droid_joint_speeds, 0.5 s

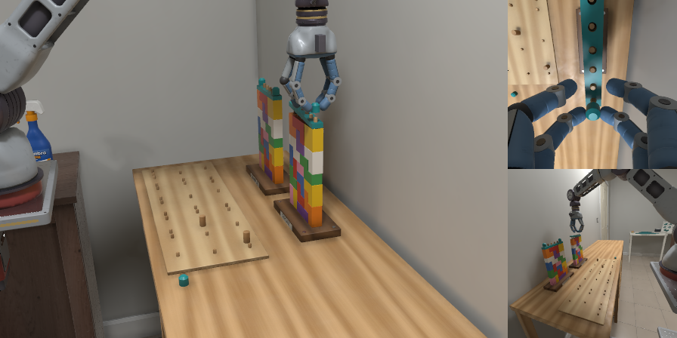R joints 18 38 68 -1 74 -18, 895 -208 1123, 0 -2 -100, 100 0 0, 31, tips 19 -24 147, 18 23 146, -18 15 148, -18 -15 148. Torso joints 453. Camera 499 -1220 1386, 24 91 -35, 96 -27 -4

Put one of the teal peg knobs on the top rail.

[0.00, 0.01, 0.03, 0.00, -0.03, 0.00, 0.76, 0.000, 0.000, 0.000, 0.000, 0.000, 0.000, 0.000, 0.000, 0.000, 0.000, 0.000, 0.000, 0.000]
